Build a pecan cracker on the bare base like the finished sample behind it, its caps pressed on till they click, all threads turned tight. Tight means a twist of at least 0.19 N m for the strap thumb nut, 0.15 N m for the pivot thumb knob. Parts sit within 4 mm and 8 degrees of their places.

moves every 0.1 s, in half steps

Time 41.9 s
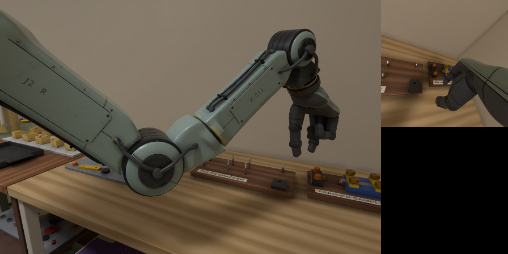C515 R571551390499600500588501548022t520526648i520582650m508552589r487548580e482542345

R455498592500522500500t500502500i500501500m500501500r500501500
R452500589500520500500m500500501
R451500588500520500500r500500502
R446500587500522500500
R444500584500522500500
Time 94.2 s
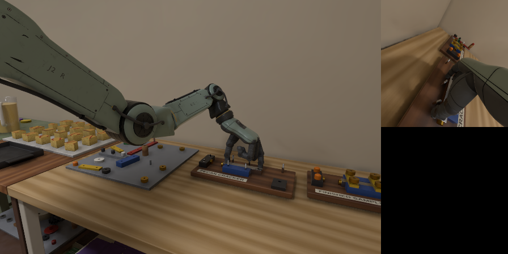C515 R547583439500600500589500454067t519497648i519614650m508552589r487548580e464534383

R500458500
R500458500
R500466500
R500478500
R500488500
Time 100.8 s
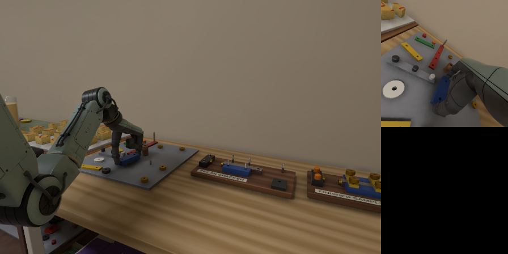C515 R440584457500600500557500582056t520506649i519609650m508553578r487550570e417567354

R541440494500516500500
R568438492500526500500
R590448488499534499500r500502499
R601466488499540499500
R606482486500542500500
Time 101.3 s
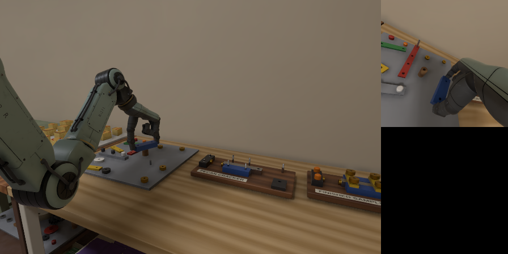C515 R460570454500600500577500564056t520506649i519609650m508554576r487552567e423563364

R610494485500544500500
R610498485499544499500
R608500486499542499500
R610500488500542497500
R611498486500544497500
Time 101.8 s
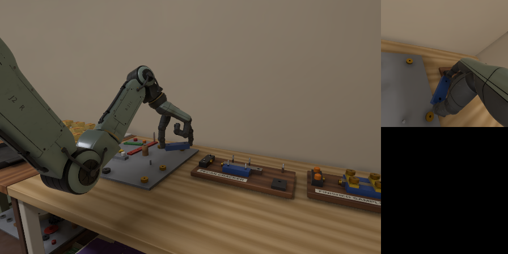C515 R490569450499600500596501528056t520506649i519609650m508554576r487552567e434557371

R610498485500544497500
R608500486500544497500
R608500486500542497500
R610500488499542499500
R608500486500544500500
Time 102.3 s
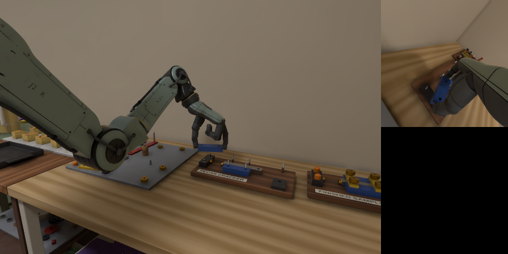C515 R520569446499600500599501486056t520506649i519609650m508554576r487552567e449547379

R606498486501542499500
R597498487500538497500
R576500492500530497500
R554502495500520497500
R528506496500512497500
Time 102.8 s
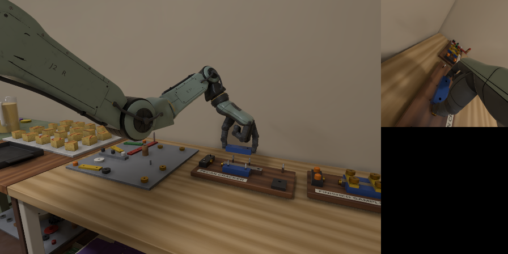C515 R544569442499600500590501456056t520506649i519609650m508554576r487552567e463531386

R508508500
R500508500
R500508500
hold
hold
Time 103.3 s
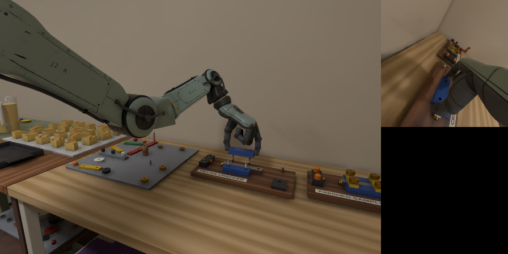C515 R545571442500600500589500454056t520506649i519609650m508554576r487552567e464530386

hold
R500502500
R499506499
R499510499
R500510500
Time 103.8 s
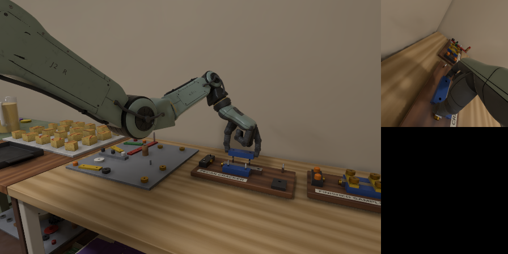C515 R545573442500600500589500454056t520506649i519609650m508554576r487552567e464531386

R500508500
R500504500
hold
R500500500
Rt500521499i502479500
hold
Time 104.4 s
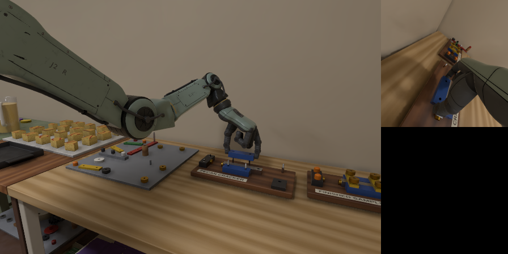C515 R545574442500600500589500454056t519506649i519609650m508554576r487552567e463531386

R500500500
R500506500
R500514500
R499522501
R499526501
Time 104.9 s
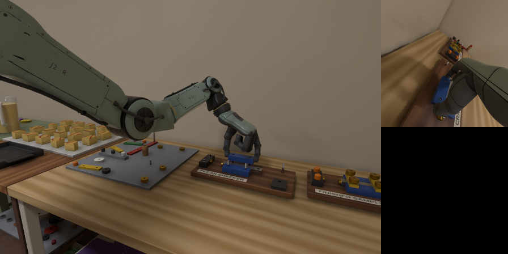C515 R545578442500600500589500454056t519506649i519609650m508554576r487552567e463532385

R500526500
R500524500
R500516500
R500508500
R500504500
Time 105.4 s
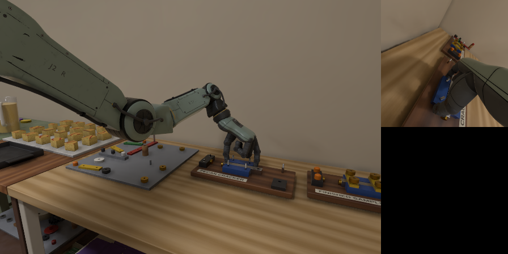C515 R545583442500600500589500454056t519506649i519609650m508554576r487552567e463532385

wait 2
Rt501510500i501489501
Rt500501500i499500500
Rt500499500i500501500
hold
Rt500499500i501500500
Ri500501500
Rt500495500i500505500m500500501r500500501
Rt501493500i500506500m500499506r500498505
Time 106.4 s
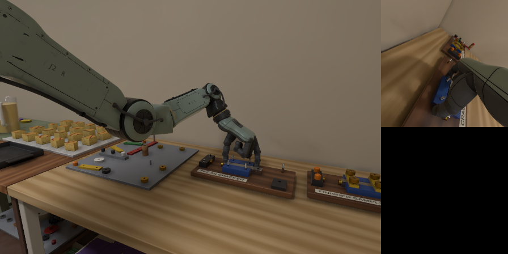C515 R545583442500600500589500454065t518501648i519615650m508553577r487552568e463532385

Rt501495500i500503500m500500507r500498506
Ri500499500m500500507r500499506
Ri500498500m500500507r500499506
Rm500499506r500499506
Rr500498504
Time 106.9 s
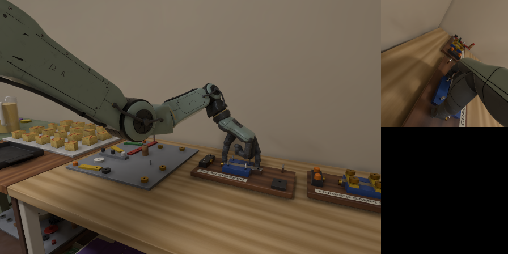C515 R545583442500600500589500454068t519497648i519615650m508552588r487549578e463532385

Rr500499502
hold
R500492500
R500476500
R500462500m500500501
R500456500
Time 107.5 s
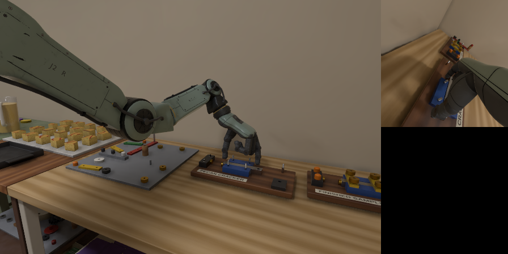C515 R545578442500600500589500454068t519497648i519615650m508552589r487548579e463532385

R500460500
R500470500
R500484500
R500494500
hold
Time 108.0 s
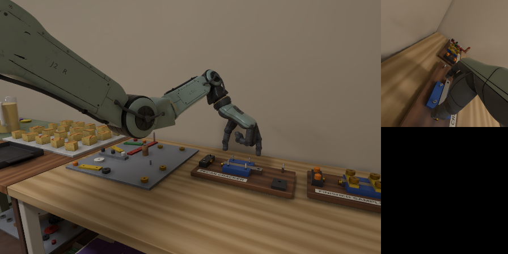C515 R545572442500600500589500454068t519497648i519615650m508552590r487548579e464531386

hold
hold
Rt500498500i500503500
Rt500494500i500507499
Rt500492500i500508499
Rt500493499i500506499
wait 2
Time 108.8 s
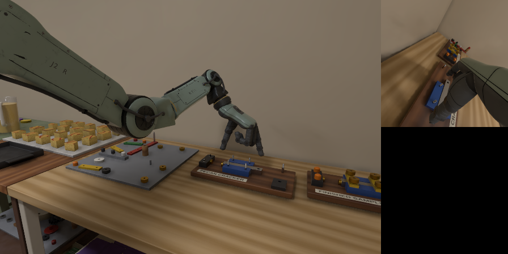C515 R545572442500600500589500454082t519487647i519624649m508552590r487548579e464531386

hold
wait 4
R493498502500496500500t500506501i500498500
R482498502500490500500t500510501i500495501
R459500506500478500500t500511501i500493501
R435500508500464500500t500511500i500494499
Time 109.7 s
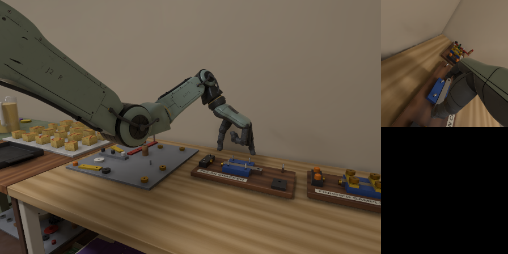C515 R539571443500600500594500466065t519499649i519613652m508552590r487548579e460535384

R417500510500454500500t500510500i500495499
R408500510500450500500t500510500i500496498
R403500513499446501500t500509496i500495499
R397500514500442503500t501510490i500493500
R394500514500440503500t502510484i500491495
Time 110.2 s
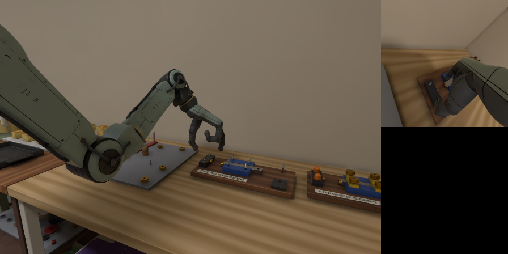C515 R512571447500600500599500516043t520516642i520604650m508552590r487548579e445552373

R392502514500440500500i500490489
R390502515500440500500t501505490i501490485
R392500514500438503500i501496492
R393500515500438503500i502496492
R392500517500440503500t500502499i500500502m500500499
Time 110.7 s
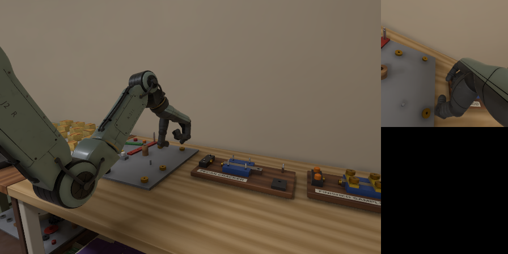C515 R482571451501600500573499568029t522523629i522591633m508552590r487548579e433562363

R392500517500440503500t500506499i500496502m500500497r500500498
R390502515500438503500t500499501i500500498m500501500r500500501
R392502514500438503500t500501502i501496496m500500499r500500499
R393500515499438504500t500504501i501493496m500500497r500500497
R392500517497438503500t500498499i500501498m500500501r500500501
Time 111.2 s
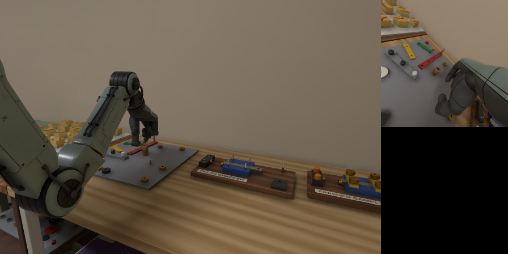C515 R452571455501600500523500597022t522527630i522585632m508552587r487548577e427565359

R392502517500440503500t500499499i500501498m500500502r500500502
R390502515500440503500t500496499i499504499
R392502514500438503500i500502500
R396508515500440503500
R397518516500442503500
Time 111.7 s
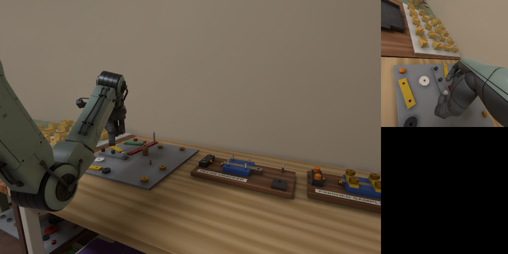C515 R423573459501600500466500594029t522523628i522589631m508552589r487548579e422564362

R413532514499452501500
R438544511499466501500
R465550505500480503500
R486550500500492503500
R497542500500498503500
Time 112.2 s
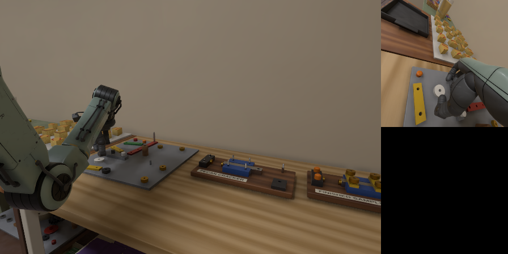C515 R411585461501600500445501584029t522523628i522589631m508552589r487548579e419564362

R500528500
R500516500
hold
R500502500
hold
hold
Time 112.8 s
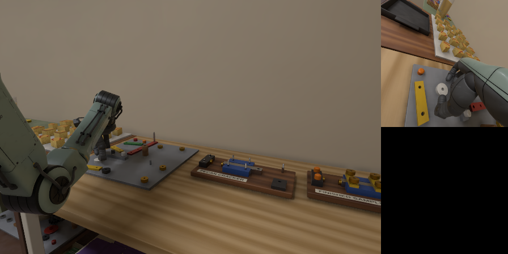C515 R411588461500600500446500584029t522523628i522589631m508552589r487548579e419565360

R500504500
R501510501
R501514501
R500516500
R500514500
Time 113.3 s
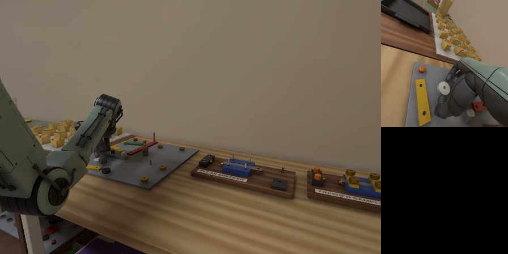C515 R411591461500600500445500584029t522523628i522589631m508552589r487548579e419565359

R500510500
R500506500
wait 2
Rt500501500i500498500
Rt500504500i500495500
hold
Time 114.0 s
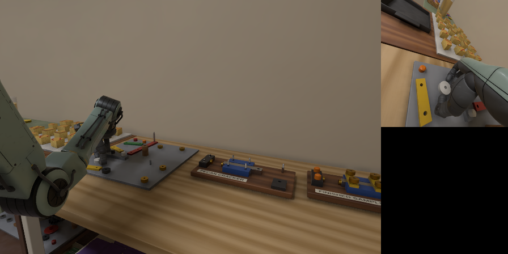C515 R411592461500600500446500584025t522526628i522586630m508552589r487548579e419565359

Rt501504500i501495500
Rt500504500i500495500
Rt500503500i500495500
Rt500498500i500500501
Rt500501499i500498499m500500499r500500499
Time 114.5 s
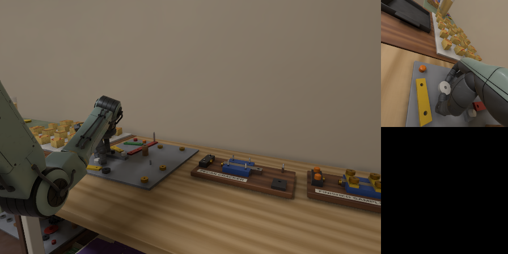C515 R411592461500600500446500584020t522528629i523582630m508552589r487548579e419565359

Rt501505498i501495498m500500496r500500496
Rt501508498i501493497
Rm500500496r500500496
Rt501508498i501492498m500500496r500500497
Rm500500496r500500497
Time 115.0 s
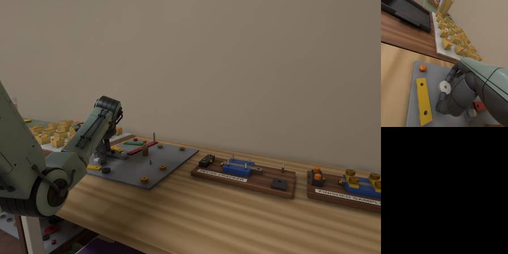C515 R411592461500600500446500584018t522530628i523581629m508553583r487548574e419565359

Rm500500496r500501497
Rm500500496r500501497
R500498500
R500488500m500501497r500501497
R503474500
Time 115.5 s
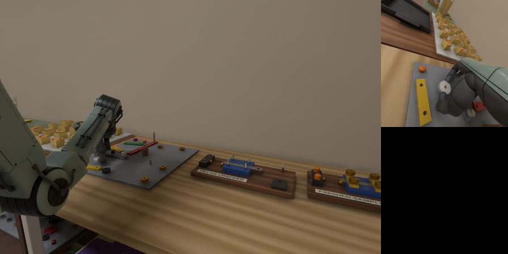C515 R411591461500600500446500584017t522531629i523581630m508553578r487550570e419565359

R513456498500502500500
R530446495500506500500i501491497m500501499r500502499
R555446491500512500500
R579454486499518501500
R596470482497522500500
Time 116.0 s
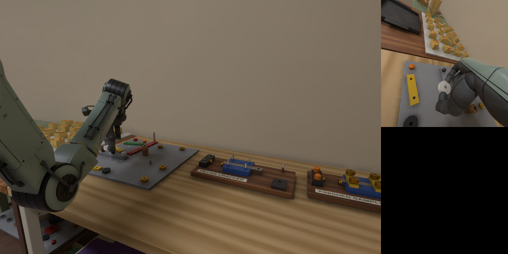C515 R425577458500600500455499589018t522531629i523581630m508554576r487552568e423564362

R604486482499524499500
R604496482500524500500
R604500482500522500500
R605500481499522499500
R607500482499524499500
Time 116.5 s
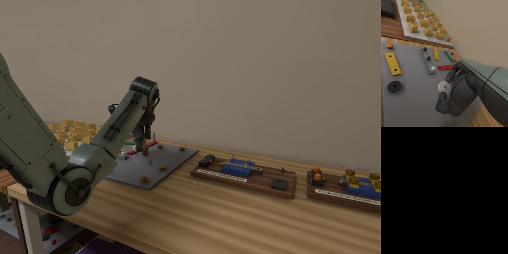C515 R454576453499600500476500597018t522531629i523581630m508554576r487552568e432563359

R607500482500524497500
R604500482500524497500
R604500482499524499500
R604500482499524499500
R605500481501524499500
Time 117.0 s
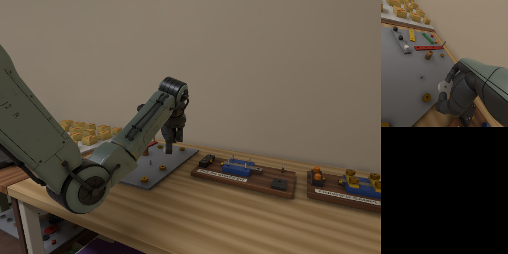C515 R484576448499600500499500600018t522531629i523581630m508554576r487552568e442561359

R605500481501524499500
R605500481499524499500
R604500482500522497500
R604500482500522497500
R604498482500524497500
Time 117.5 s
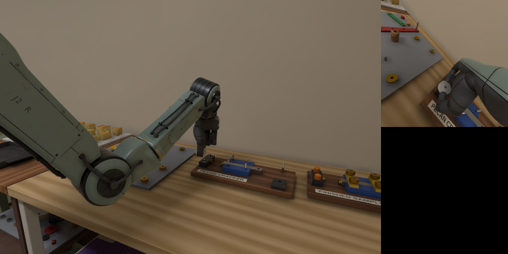C515 R513577442499600500521500598018t522531629i523581630m508554576r487552568e453557359

R604498482501524499500
R604500482501524499500
R604500482499524499500
R604500482499524499500
R604498482500524497500
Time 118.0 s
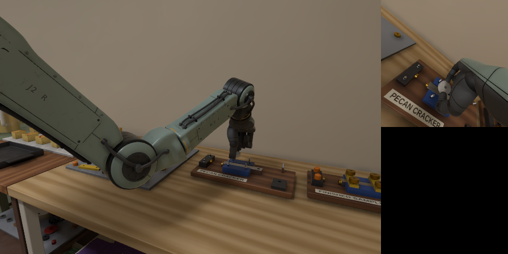C515 R542577436499600499543501590018t522531629i523581630m508554576r487552568e467548360

R604498482500524497500
R607498482501524499500
R606500484501524499500
R600500484500524497500
R590500486501520496500
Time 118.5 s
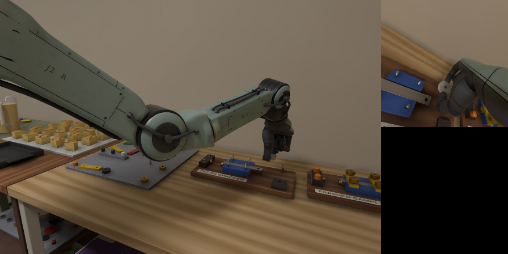C515 R571577431498600500562501579018t522531629i523581630m508554576r487552568e482534362

R568500489501516496500
R545502493500510497500
R520508499500504497500
R506512503
R499512501
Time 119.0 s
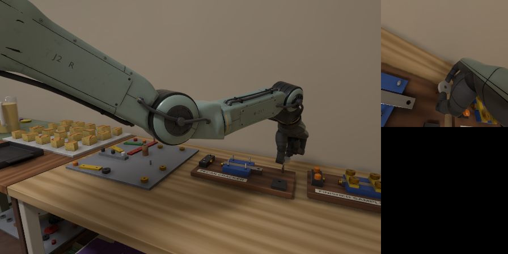C515 R579579429500600500567500575018t522531629i523581630m508554576r487552568e488526362

R499508501
hold
hold
hold
R497502500
R499506499501502501500
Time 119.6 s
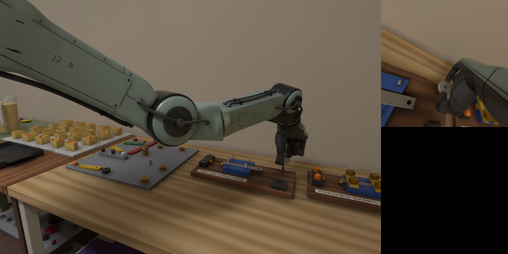C515 R579580430500600500567500575018t522531629i523581630m508554576r487552568e487527362

R499510499
R499510499
R499510499
R500506500
hold
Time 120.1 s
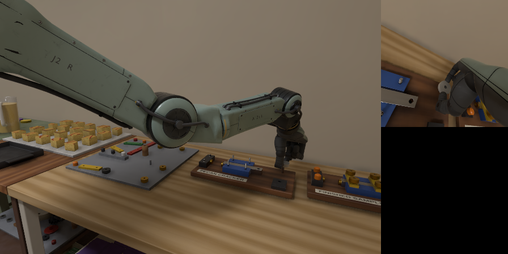C515 R579582429499600500567500574018t522531629i523581630m508554576r487552568e487527362

hold
R500500500
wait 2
R500506500
R500512500
R500518500
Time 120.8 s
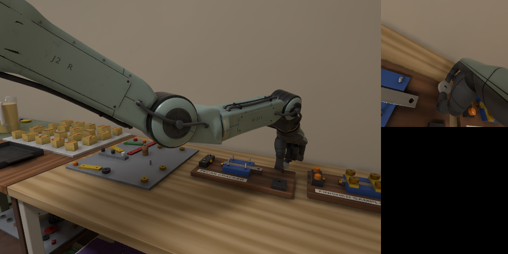C515 R579584429499600500567500574018t522531629i523581630m508554576r487552568e487527362

R500520500
R500520500
R500518500
R499514501
R499508501
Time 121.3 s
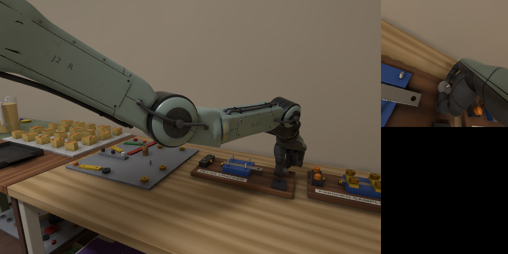C515 R579589429499600500567500574018t522531629i523581630m508554576r487552568e487527362

hold
hold
Rt500506498i501494499
Rt500502499i500498499
Rt500499500i500500499
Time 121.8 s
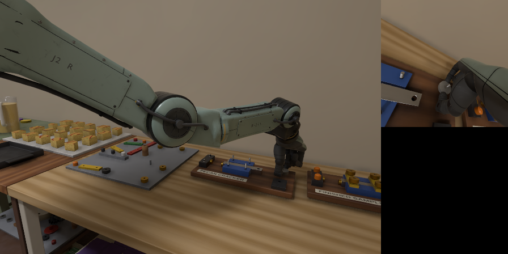C515 R579589429499600500567500574019t522531629i523582630m508554576r487552568e487527362

Ri500500499
Rt500499500i500501500
Rt500499500
Rt501496500i500503500
Rt500494500i499504500
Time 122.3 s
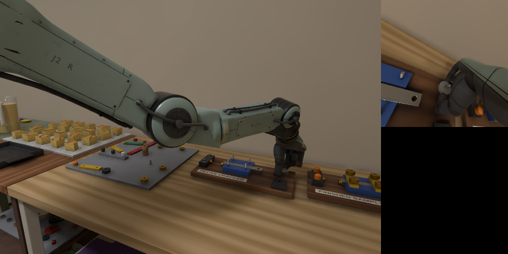C515 R579589429499600500567500574022t522528629i523584630m508554576r487552568e487527362

Rt500496500
Rt500499500
Ri500501500
Rt500501500
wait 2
R500494500
R500486500
R500480500m500499505r500498504
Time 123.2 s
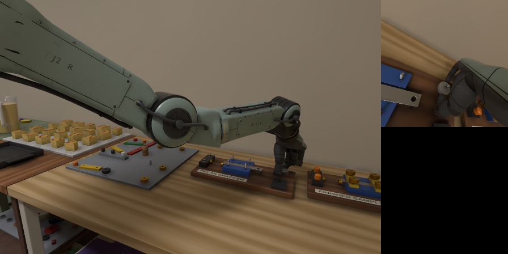C515 R579588429499600500567500574027t522525629i522587630m508554576r487552568e487527362

R500480500m500498509r500497507
R500484500m500498509r500497508
R500490500i500500501m500500507r500499506
R500494500m500500505r500500505
Rr500500503
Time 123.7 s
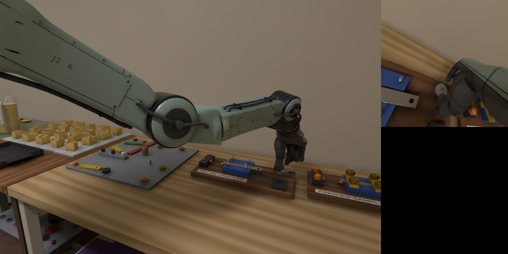C515 R579584429500600500567500574026t522525629i522587630m508552588r487549578e487527362

hold
hold
R500498500
Re501508501
Re501520501
Re501526501
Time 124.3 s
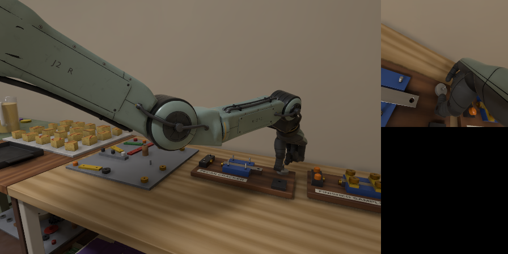C515 R579584429499600500567500574026t522525629i522587631m508552589r487549579e487530362

Re503528500
Re504526501
R500500500e504522501
Re503514500
hold
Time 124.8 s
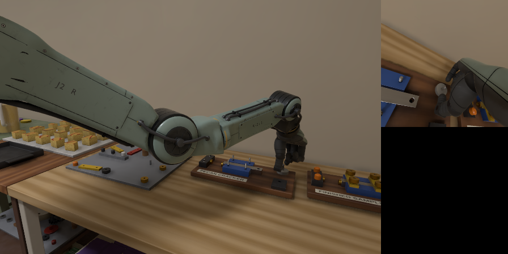C515 R579584429500600500567500574026t522525629i522587631m508552589r487549579e488536362

hold
hold
hold
R493492504500496500500t500503500i500497500
R482482508500492500500t500501500i500499500
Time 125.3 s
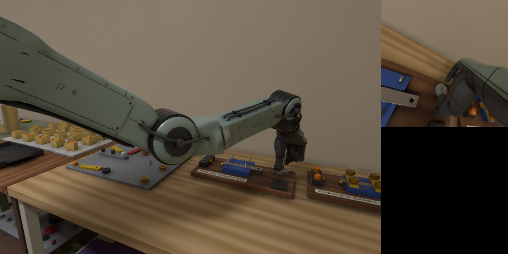C515 R578584430499600500566500575025t522526629i522586631m508552589r487549579e488536362

R460472520500484500500t500504499i500496499m500500499r500500499
R436468531500476500500t500502500i500497500m500500501r500500501
R416476540500468500500t500501500i500498500r500500501
R405486546499464501500t500504500i501496499m500500498r500500498
R400494549499462501500t500501500i500499500m499500500r500499500
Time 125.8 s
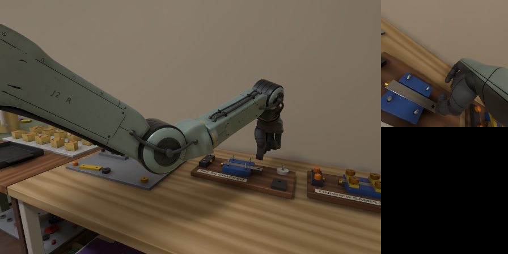C515 R560577439500600500547500589019t522529628i523582630m508552589r487549579e481543364

R398498547500460503500t500501500i500498500r500499500
R398502547500460503500i500502500m500500501r500500501
R400500549499462501500i500501500
R400502549499462501500
R400500549500460503500
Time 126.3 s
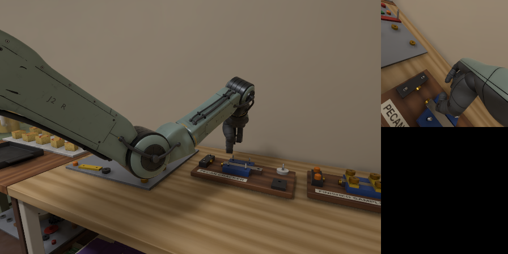C515 R533577452500600500511500599018t522530628i523582630m508552589r487548579e472548370

R398500547500460503500
R398502547501462501500
R400502549501462501500
R400500549499462501500
R400498549499462501500
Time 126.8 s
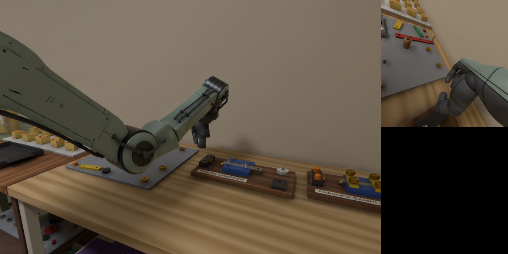C515 R505577466500600500475500597018t522530628i523582630m508552589r487548579e464548378

R401500547500462503500
R401500547501462501500
R401500547500462500500
R400500549500462500500
R401500547501462501500
